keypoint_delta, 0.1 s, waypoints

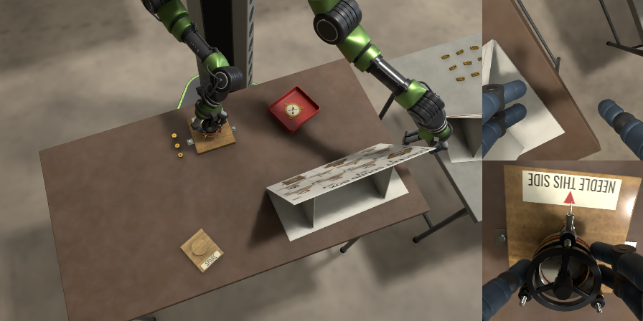R -118 1271 686, -3 100 -1, 87 3 50, 50, tips 0 -34 145, 12 32 147, -12 34 146. L 571 1232 579, 0 100 0, 97 0 -26, 64, tips 0 41 145, 12 -40 147, -12 -40 146. Base. Camera 1341, -1 92 40, 100 1 0

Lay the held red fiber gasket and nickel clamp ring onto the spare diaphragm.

R500501500514500508486499492t500510498i500494499m500491499 L470500485505500502495500498t500500500i500500500m500500500 B500500500
